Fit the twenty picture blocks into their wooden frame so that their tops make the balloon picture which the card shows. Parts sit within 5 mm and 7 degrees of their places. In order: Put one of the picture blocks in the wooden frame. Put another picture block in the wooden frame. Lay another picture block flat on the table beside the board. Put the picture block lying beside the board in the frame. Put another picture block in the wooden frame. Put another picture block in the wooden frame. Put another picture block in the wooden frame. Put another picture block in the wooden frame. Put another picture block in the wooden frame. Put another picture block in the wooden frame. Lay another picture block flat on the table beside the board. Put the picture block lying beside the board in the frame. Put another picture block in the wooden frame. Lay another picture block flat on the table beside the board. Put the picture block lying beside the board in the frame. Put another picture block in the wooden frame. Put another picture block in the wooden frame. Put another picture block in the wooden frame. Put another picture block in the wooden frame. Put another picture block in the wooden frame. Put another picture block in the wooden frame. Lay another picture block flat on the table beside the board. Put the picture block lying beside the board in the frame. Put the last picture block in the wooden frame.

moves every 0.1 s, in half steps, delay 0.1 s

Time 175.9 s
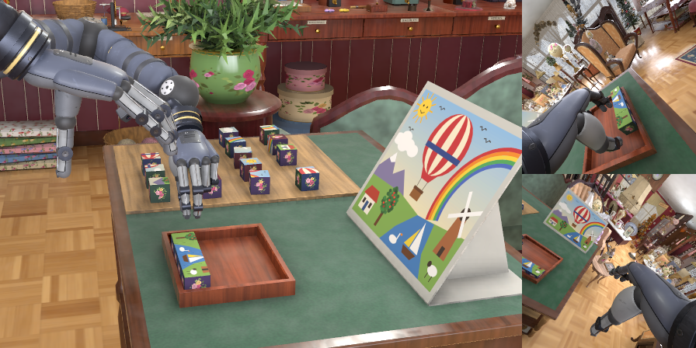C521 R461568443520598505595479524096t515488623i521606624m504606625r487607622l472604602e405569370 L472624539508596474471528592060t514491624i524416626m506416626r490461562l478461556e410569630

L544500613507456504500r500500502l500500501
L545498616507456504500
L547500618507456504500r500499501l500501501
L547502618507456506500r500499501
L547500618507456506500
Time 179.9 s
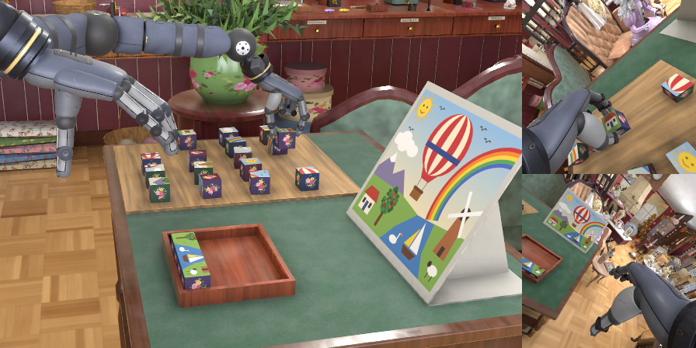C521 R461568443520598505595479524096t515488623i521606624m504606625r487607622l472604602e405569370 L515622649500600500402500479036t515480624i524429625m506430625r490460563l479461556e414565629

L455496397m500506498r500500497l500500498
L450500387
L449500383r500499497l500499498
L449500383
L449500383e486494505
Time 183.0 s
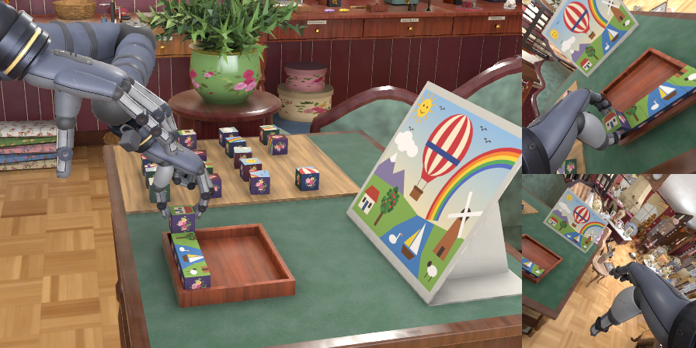C521 R461568443520598505595479524096t515488623i521606624m504606625r487607622l472604602e405568370 L468627540499600508402501478036t515480624i524429625m506430625r490457556l478459551e437569611

L501524498
L498522499
L496520501
L496516501
L498510499
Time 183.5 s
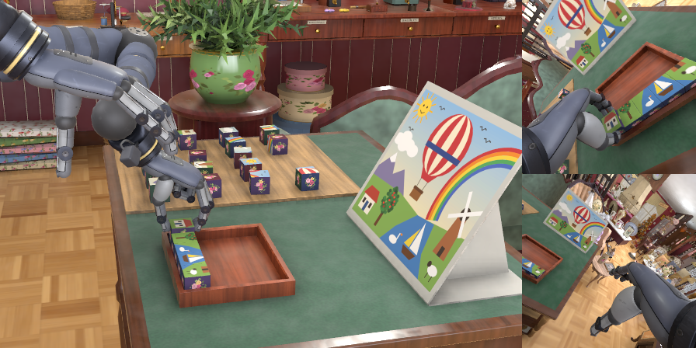C521 R461568443520598505595479524096t515488623i521606624m504606625r487607622l472604602e405568370 L468633539499600508402501478036t515480624i524429625m506430625r490457556l478459551e438572610

L498506499
L498504499
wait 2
L500500500t500495500i500502500m500503499
L500498500t500501500i500501500m500501500
Lt500501500i500498500m500499500
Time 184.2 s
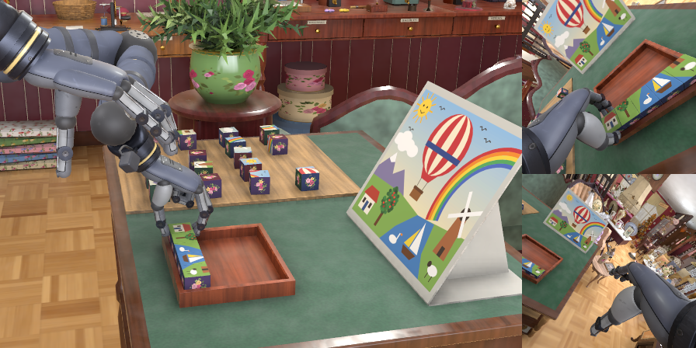C521 R461568443520598505595479524096t515488623i521606624m504606625r487607622l472604602e405568370 L468634539499600508402501478036t515480624i524429625m506430625r490457556l478459551e438573610

L500496500t500502500i500497500m500497500
L498488499t500503500i500496500m500496500e502488501
L500476500t500507500i500492500m500490500r500501502l500501501e502482501
L499464502t500508500i500490500m500489500r500504504l500502505e499480502
L501460504500498500500i500492500r500501505e498478508
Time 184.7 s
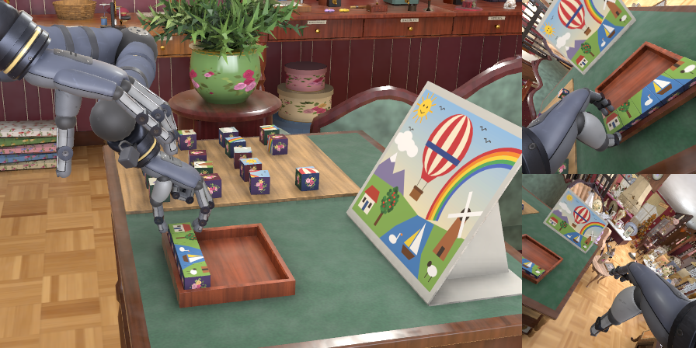C521 R461568443520598505595479524096t515488623i521606624m504606625r487607622l472604602e405568370 L468632539499600508402501478046t515485625i524424626m506424626r490457556l478459551e438571610

L500472515500492500500r500501503
L502490532500484500500r500499504l501500502
L502498561498470499500r500500504
L502500585498456499500l500500502
L503500604498448499500r500500502l500500502
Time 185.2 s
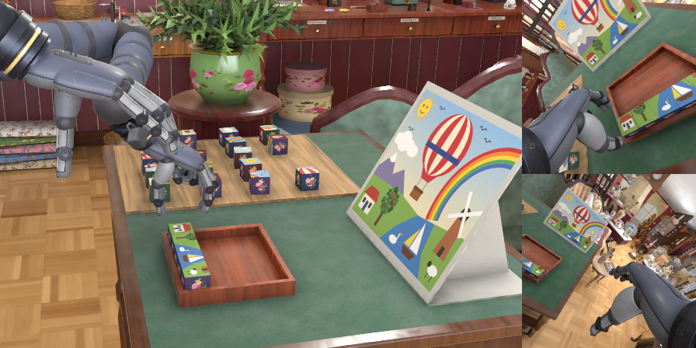C521 R461568442520598505595479524096t515488623i521606624m504606625r487607622l472604602e405569370 L468626546499600507406501466060t515491625i524416626m506416625r490459563l479461556e434568614

L505500613498442499500r500500502e439494550
L504500617498440499500r500501501l501500502e438490545
L504500617499440498500r500501501e443488536
L504500617499440498500
L504500617499440498500
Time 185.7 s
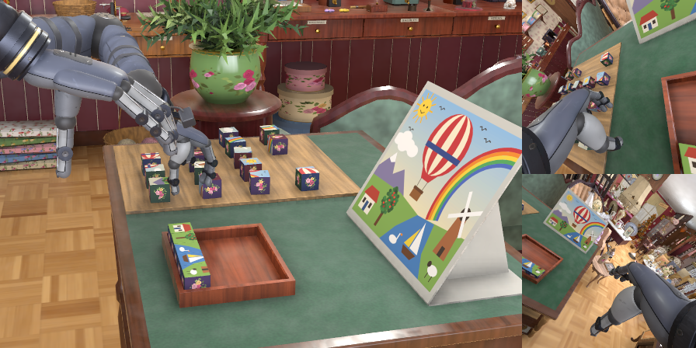C521 R461568443520598505595479524096t515488623i521606624m504606625r487607622l472604602e405568370 L469626576497600503436500424060t515491625i524416626m506416625r490460566l479461559e418567626

L504500617499440498500
L504498617499440498500
L503500613501444498500
L504502602501448498500
L503504582501458498500
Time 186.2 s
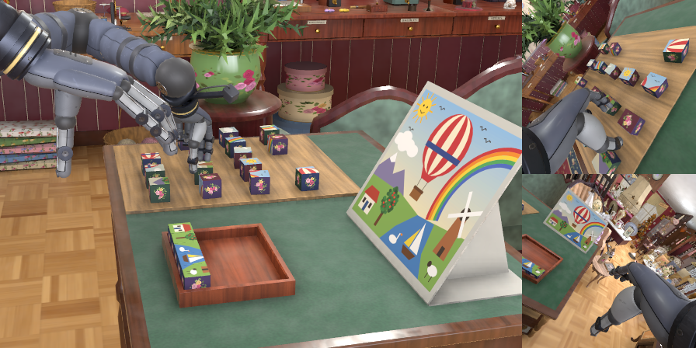C521 R461568443520598505595479524096t515488623i521606624m504606625r487607622l472604602e405568370 L470626607499600500485500401060t515491625i524416626m506416625r490460566l479461560e406565632

L503506559501470496500
L502506532502482499500
L501506513
hold
L500502500500500500500
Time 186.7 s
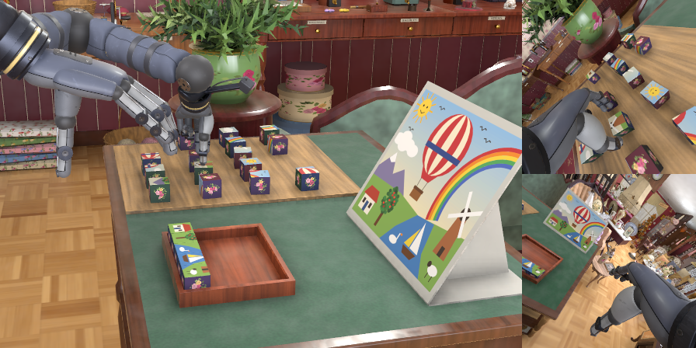C521 R461568443520598505595479524096t515488623i521606624m504606625r487607622l472604602e405568370 L471627620500600500510500400060t515491625i524416626m506416625r490460566l479461560e404566633

hold
hold
L500508500t500496500i500504500m500504500
L500518500t500495500m500505500
L500522500i500505500m500505500
L500522500t500496500i500505500m500505500
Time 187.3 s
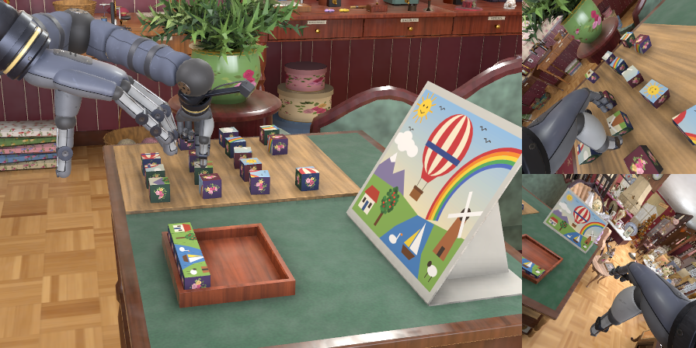C521 R461568443520598505595479524096t515488623i521606624m504606625r487607622l472604602e405568370 L471630621500600500510500400053t515487625i524419626m506420626r490460566l479461560e404566633

L500520500t500496500i500505500m500505500
L500514500t500496500i500506500m500505500
Lt500496500i500506500m500505500
Lt500496500i500506500m500505500
Lt499496500i500506500m500505500
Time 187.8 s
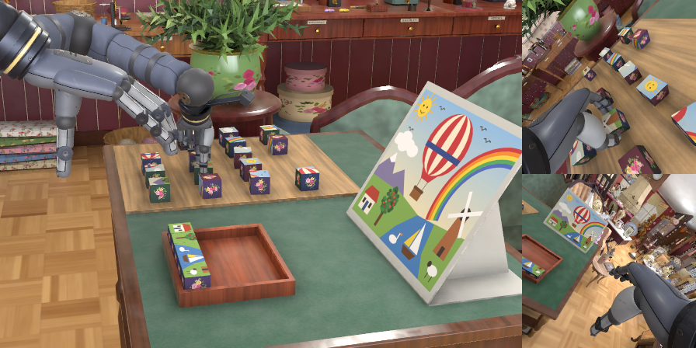C521 R461568443520598505595479524096t515488623i521606624m504606625r487607622l472604602e405568370 L471634621500600500510500400041t516483625i524427626m506426626r490460566l479461560e405567633

Lt499500500i500501500m500506500
L500488500t500496499i500502499m500502499
L501474498t501491499i499504499m500502499r500500498l500500498
L501450496500504500500t501487498i499505499m500503498r500500497
L501436488500508500500l501500497
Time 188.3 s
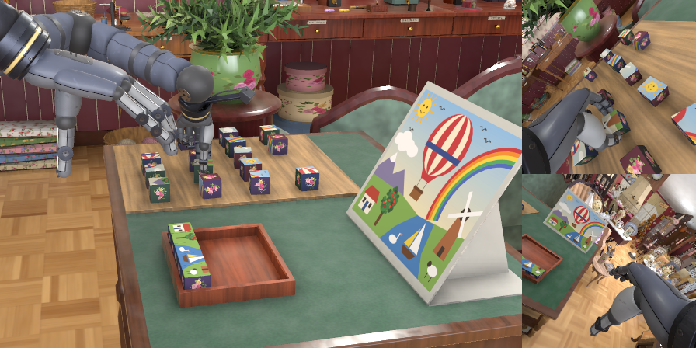C521 R461568443520598505595479524096t515488623i521606624m504606625r487607622l472604602e405568370 L471631620500600500510500400037t515482625i524430625m506430626r490460566l479461559e404566633

L501448471500520500500i500507499m500506498r500500497e497484503
L507472450500536500500r500500497l501500497
L511490428500552500500r500500497
L513498412500564500500t501489498r500500497l500500498
L513498404500572500500r500500497l500500498
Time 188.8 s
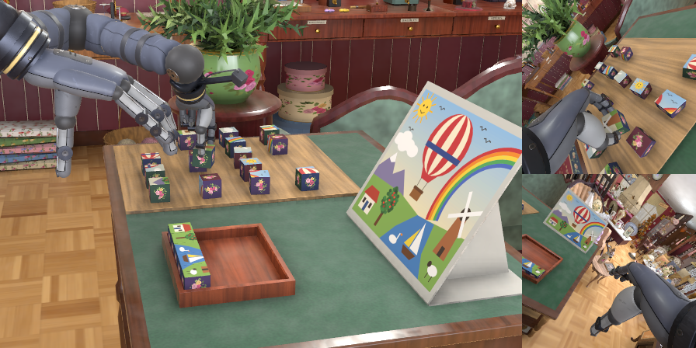C521 R461568443520598505595479524096t515488623i521606624m504606625r487607622l472604602e405568370 L473621608500600500478500402036t515481625i524430626m507430625r491460560l479461555e405564633

L512498400498574499500
L512500400498574499500r499499498l500499498
L514500400500572500500e523498492
L514500400500572500500e525496490
L514500400498574499500r500499499l500499499e523496490
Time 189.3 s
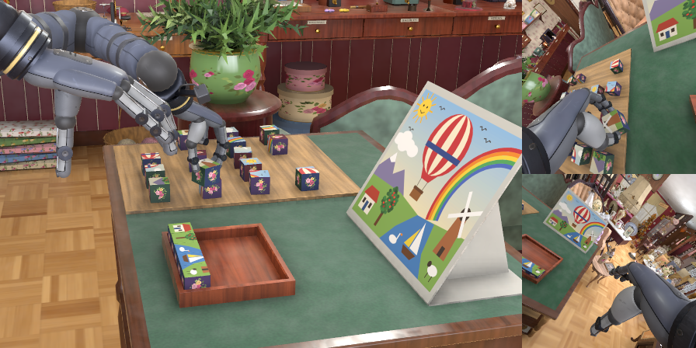C521 R461568443520598505595479524096t515488623i521606624m504606625r487607622l472604602e405568370 L476621584500600501426500433036t515481624i524430626m507430625r490459557l479460552e408565631

L512500402498574499500
L514498400498572499500
L514500400498572499500t502488498r500498499l500499499
L514500400498574499500
L514500400498574499500
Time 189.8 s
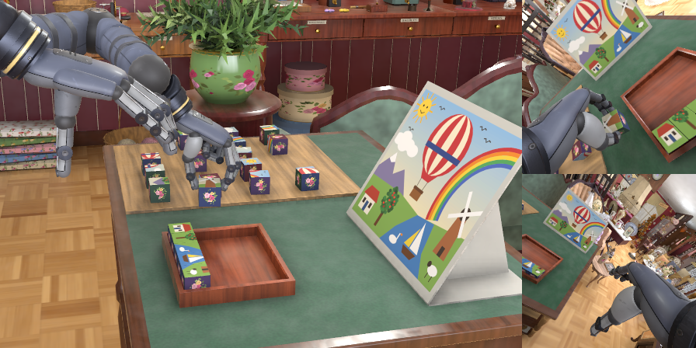C521 R461568443520598505595479524096t515488623i521606624m504606625r487607622l472604602e405568370 L480621557500600501400500494036t515481624i524430626m507430625r490458556l478459551e417565627

L514500400498572499500
L516500403498572501500e551496464
L516500403498574501500e555488459
L516498401498574499500
L514498400498572499500
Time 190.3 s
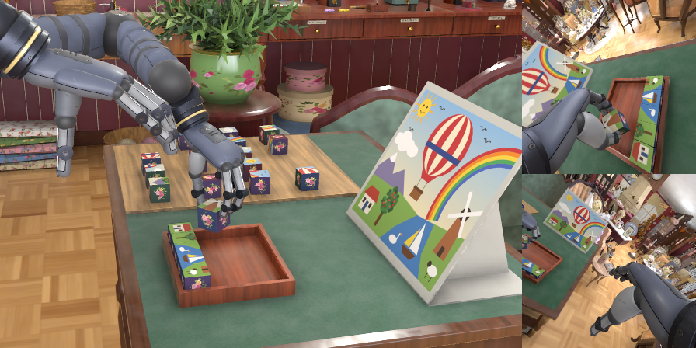C521 R461568443520598505595479524096t515488623i521606624m504606625r487607622l472604602e405568370 L483621531500600501419499558036t516481624i524430626m507430625r490457556l478458550e430564618

L515500405498570499500
L514500410498564499500
L511504428498552499500
L507506450498538499500
L505508474500520500500
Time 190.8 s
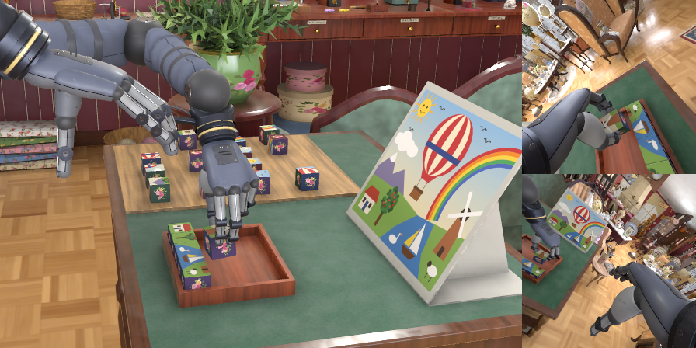C521 R461568443520598505595479524096t515488623i521606624m504606625r487607622l472604602e405568370 L487621507500600500466500594036t516481624i524430626m507430625r490457556l478458550e445565601

L503506490500508500500
hold
hold
hold
L502506499496498507500
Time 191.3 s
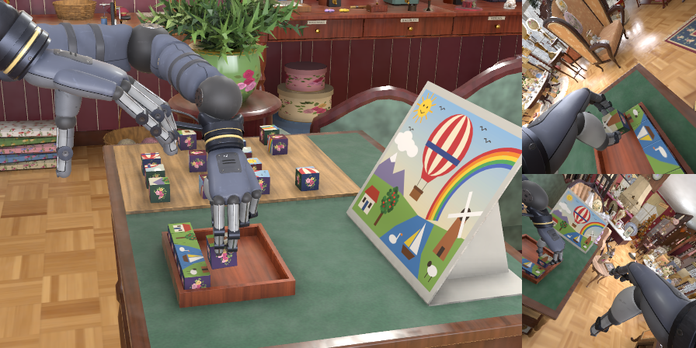C521 R461568443520598505595479524096t515488623i521606624m504606625r487607622l472604602e405568370 L487623503500600500476500597036t516481624i524430626m507430625r490457556l478458550e447567597

L504512499492498512500
L504522499
L502528501
L500534500
L500532500e501510496
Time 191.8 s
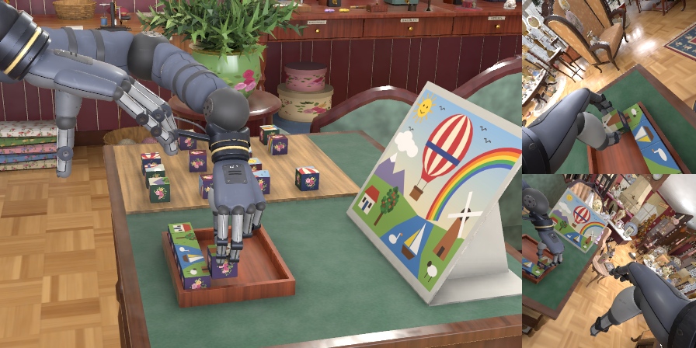C521 R461568443520598505595479524096t515488623i521606624m504606625r487607622l472604602e405568370 L488628503494600497475502597036t516481624i524430626m507430625r490457556l478458550e447571597

L499528498e501508496
L497520495e501508496
L497514495e501504498
L497510497
hold
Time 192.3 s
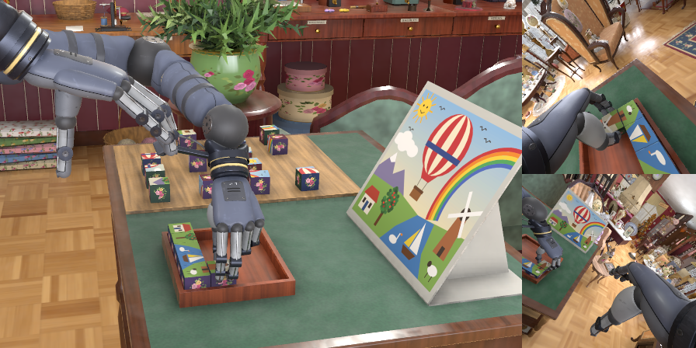C521 R461568443520598505595479524096t515488623i521606624m504606625r487607622l472604602e405568370 L488634502495600497475502597035t516481624i524431626m507430625r490457556l478458550e448573596

L499504498
hold
Lt501488498i499506498m499504499
L500500500
hold
Lt501491499i499505499m500503499
Lt500497500i500502500m500501500
L500498500t500501500i500499500m500499500
Lt500502500i500498500m500498500
L500496500t500503500i500497500m500496500
L500486500t500504500i500496500m500495500
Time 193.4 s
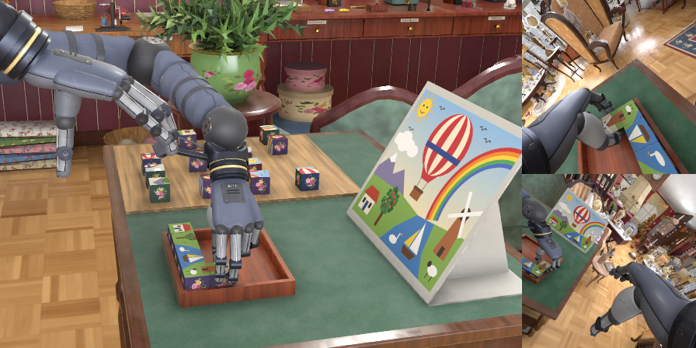C521 R461568443520598505595479524096t515488623i521606624m504606625r487607622l472604602e405568370 L487634502495600497475502597039t516483625i524429625m506429625r490457556l478458550e448573596

L500474500t500510500i500487500m500488500r500502504l500502504
L500462500t500506500r500501504l500501503
L499456504r500502507l501502506
L502468517500496500500l501501502
L503488536502490499500m500499500r500500504l500500502
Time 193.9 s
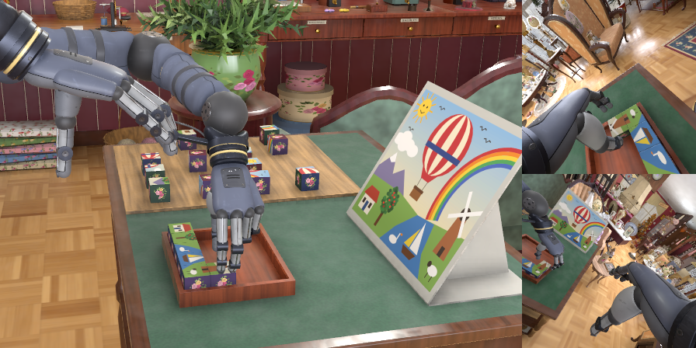C521 R461568443520598505595479524096t515488623i521606624m504606625r487607622l472604602e405568370 L488627502495600497475502597060t515491625i524416625m506416625r490459560l478460554e448570597

L507498568503482497500r500500502l500500502
L508500595502476492500r500500502e450486569
L510500617503472490500e438484577
L510500625505470491500r500500501l500500502e430482576
L511500629506468493500
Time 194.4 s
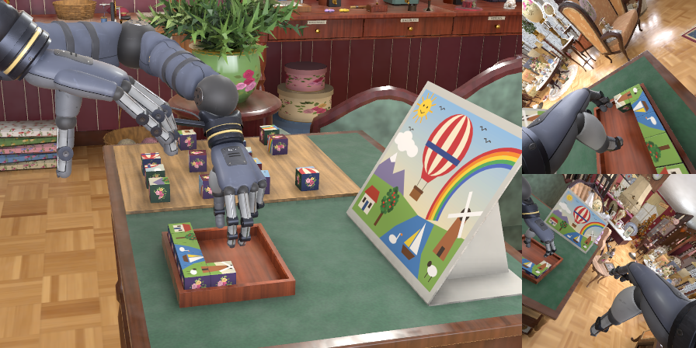C521 R461568443520598505595479524096t515488623i521606624m504606625r487607622l472604602e405568370 L490625522500600498458502591060t515491625i524416625m506416625r490459565l478460558e437567611

L513500630506468493500
L513500630506468491500
L513500630508466492500l501501500
L511500627508466494500
L511500627508468494500
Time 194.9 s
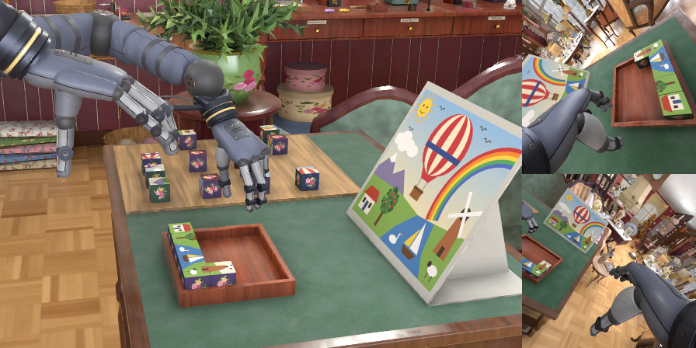C521 R461568443520598505595479524096t515488623i521606624m504606625r487607622l472604602e405568370 L493625557507600505433501574060t515491625i524416625m506416625r490459566l478461559e417565627

L513500628510468494500
L515500630510468494500
L515500630510468494500
L513500628510466494500
L513500628510466494500
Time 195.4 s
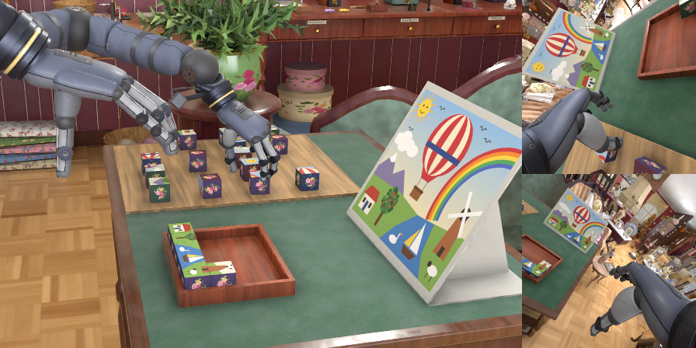C521 R461568443520598505595479524096t515488623i521606624m504606625r487607622l472604602e405568370 L497625592510598515414501551060t515491625i524416625m506416625r490459566l479461559e402565634

L513500628511468497500
L515500628511468497500
L515500628511468497500e497496503
L515500628511466497500e504496501
L515500628511466499500e513498497
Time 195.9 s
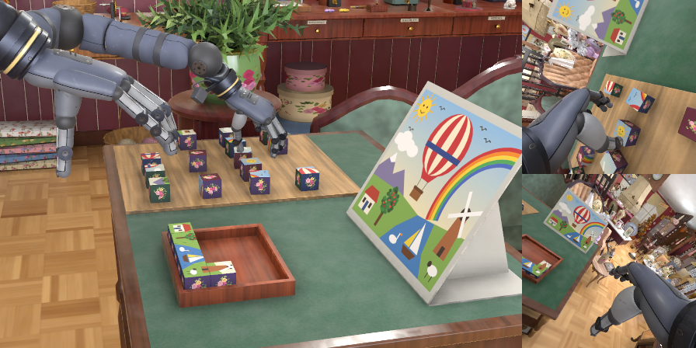C521 R461568443520598505595479524096t515488623i521606624m504606625r487607622l472604602e405568370 L501625631506596527402500520060t515491625i524416625m506416625r490459566l479461559e397564635

L515502628511468499500e522500496
L517500629513468499500
L518500627512468501500
L516500626512468501500
L517500623512468501500
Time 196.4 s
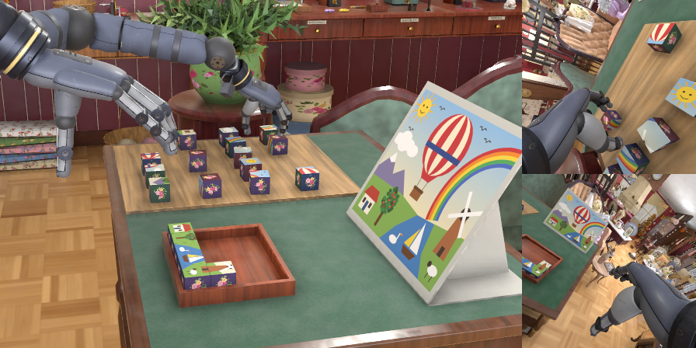C521 R461568443520598505595479524096t515488623i521606624m504606625r487607622l472604602e405568370 L504625662497593536400500493060t515491625i524416625m506416625r490459566l479461559e404564633

L517502614512470501500
L515504591510478503500
L510506563506484502500
L507508535
L505506514504496499500
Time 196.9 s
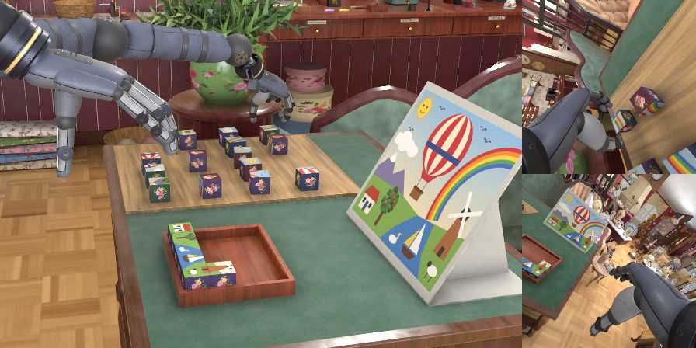C521 R461568443520598505595479524096t515488623i521606624m504606625r487607622l472604602e405568370 L507626689486590540405499469060t515491625i524416625m506416625r490459566l479461559e422569624

L501504502
hold
hold
hold
hold
L500510500t500497500i500504500m500504500
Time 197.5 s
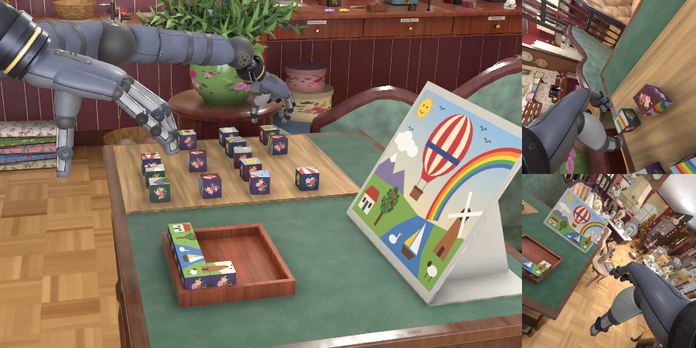C521 R461568443520598505595479524096t515488623i521606624m504606625r487607622l472604602e405568370 L507627691486590542405500468060t515491625i524416625m506416625r490459566l479461559e425570622

L500520500500502500500t500496500i500505500m500505500
L502528501i500505500m500505500
L502528501t499496500i500505500m500505500
L501522498t499496500i500505500m500505500
L498516499t500496500i500505500m500505500
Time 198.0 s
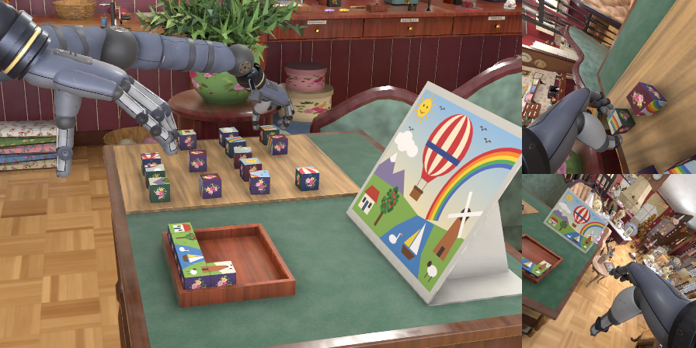C521 R461568443520598505595479524096t515488623i521606624m504606625r487607622l472604602e405568370 L507632691486590542405500468051t515487625i524421625m506421625r490459566l479461559e427573620

Lt500496500i500505500m500505500
Lt500496500i500505500m500505500
Lt500495500i500505500m500505500
L500498500t500495500i500506500m500505500
L500488500t500498499i500501499m500501499
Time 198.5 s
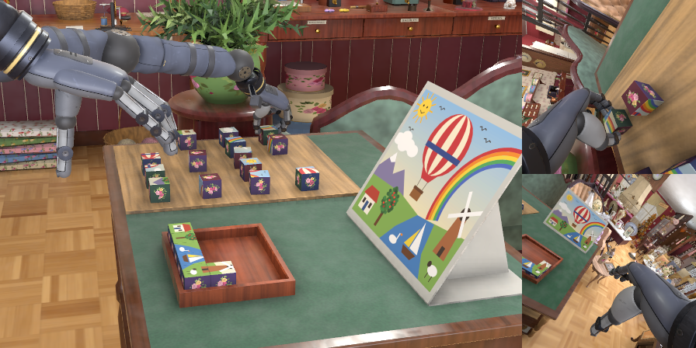C521 R461568443520598505595479524096t515488623i521606624m504606625r487607622l472604602e405568370 L507634691486590542405500468038t515482625i524429626m506429626r490459566l479461559e427574619

L503472497t500493499i499502499m500502499r500500499l500499499
L508448479500502500500t501488498i499504499m500504498r500500497l500500497e477458525
L511432459500508500500l501500497e460448535
L505444437499520498500i499506499m500506498r500500497l501500497e436460545
L497466418499532496500r500500497l501499498
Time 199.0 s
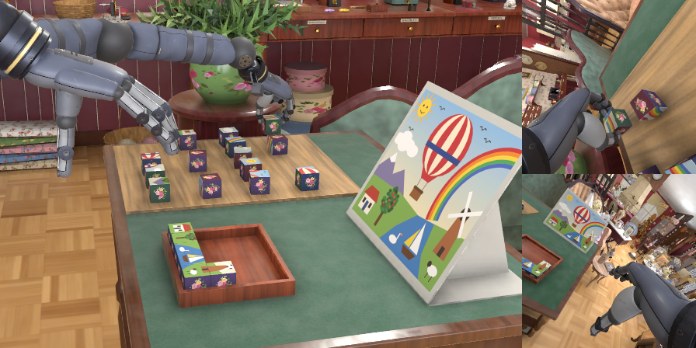C521 R461568443520598505595479524096t515488623i521606624m504606625r487607622l472604602e405568370 L509623685488590543404501473036t515480624i524429625m506429625r490460563l479461557e418565626

L487486401499546496500l500500498
L482496390499558496500r500500497l500500498
L478498380498566493500
L477498376496568493500r500499497l500499498
L477500378496568493500
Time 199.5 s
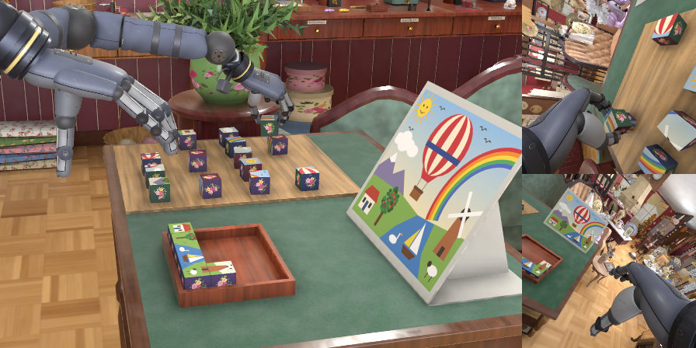C521 R461568443520598505595479524096t515488623i521606624m504606625r487607622l472604602e405568370 L507620660511590543401505515036t515481625i523430625m506430625r491460559l479461554e400564634

L479500378495568495500
L480502381495568495500t500489498r499499499l500499499
L482500381493568494500
L482500381493568496500
L483498379493568496500i500506499r500499499l500499499
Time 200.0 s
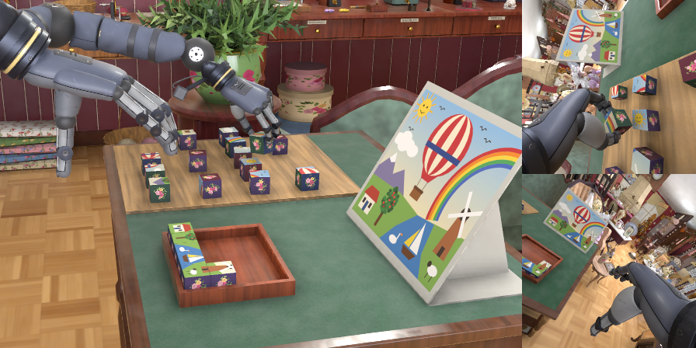C521 R461568443520598505595479524096t515488623i521606624m504606625r487607622l472604602e405568370 L501620624539589522432511573036t515480624i523430625m506430625r490458557l478459552e391563636

L485500380493568496500
L484500382490568497500
L486500382490570497500e555504490
L487500380492570498500
L489498381492568500500
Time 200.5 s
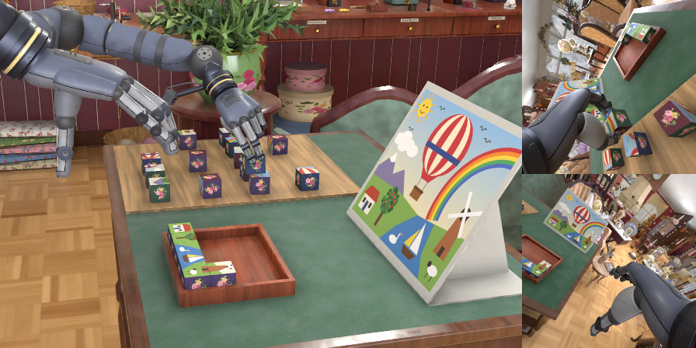C521 R461568443520598505595479524096t515488623i521606624m504606625r487607622l472604602e405568370 L497620595545589493482517597036t515481624i524430625m507430625r490457556l478458551e398565635

L489500381491568502500
L489500381491566502500e588512459
L489500381493566502500e590510450
L489498381493566502500e600516436
L489500379493568504500e604516420
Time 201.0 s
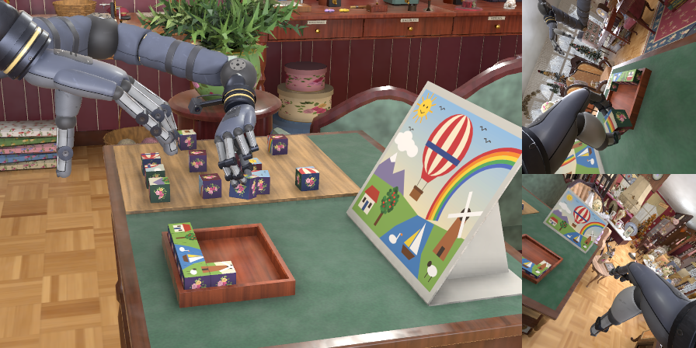C521 R461568443520598505595479524096t515488623i521606624m504606625r487607622l472604602e405568370 L493620559528587460546524585036t515481624i524430625m507430625r490457556l478458551e425568622

L491500380495568505500
L491498380497566505500
L490500381497562505500
L490502390497558505500
L492504413497546503500
